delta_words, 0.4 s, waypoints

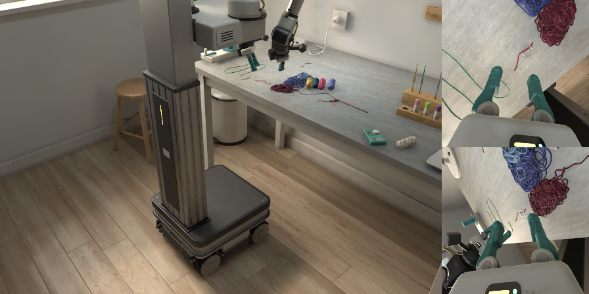R 221 583 1533, 6 77 64, 27 60 -75, 41. L 132 637 1640, 37 92 -11, -27 0 -96, 43. Camera 1456, -1 54 84, 100 3 0

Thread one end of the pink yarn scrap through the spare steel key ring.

R right 1 tipaway 0 L left 7 up 27 away 2 tipaway 0 open 7
